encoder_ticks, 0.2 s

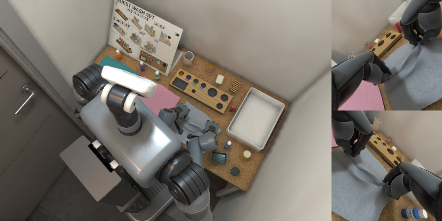R joints -11 31 -48 105 -7 -42 34, 390 -96 49, -1 0 -100, 91 42 -1, 2, tips 19 44 120, 25 63 125, 6 62 125, -13 56 121. L joints -15 19 -55 100 -37 -60 72, 351 47 51, 0 0 -100, -100 -8 0, 0, tips 16 -47 122, 24 -55 126, 6 -55 125, -13 -49 121. Torso joints 855. Base. Camera -42 -244 1408, 25 26 -93, 73 -69 0
1928,2398,1506,3242,1969,1568,2429,2,19,44,120,25,63,125,6,62,125,-13,56,121,1880,2265,1419,3183,1627,1370,2868,0,16,-47,122,24,-55,126,6,-55,125,-13,-49,121,855,0,0,2048

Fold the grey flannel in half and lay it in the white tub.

1928,2398,1507,3242,1969,1569,2429,0,21,65,109,23,42,117,6,49,120,-13,55,121,1884,2264,1421,3178,1629,1372,2868,0,16,-35,124,25,-60,126,6,-60,125,-14,-60,122,855,0,0,2048
